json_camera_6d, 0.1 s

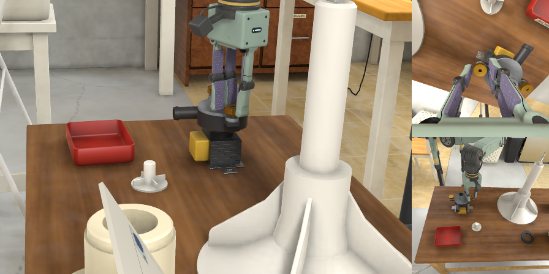R 43 -56 1073, -4 93 36, -61 -31 73, 32. Camera 1106, 4 -93 -35
{"arm": {"position": [0.043, -0.056, 1.073], "rotation": [-0.788, 0.187, -0.587, -0.615, -0.305, 0.727], "gripper": 0.032}}

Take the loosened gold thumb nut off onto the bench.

{"arm": {"position": [0.043, -0.055, 1.073], "rotation": [-0.991, 0.008, -0.136, -0.130, -0.358, 0.925], "gripper": 0.032}}
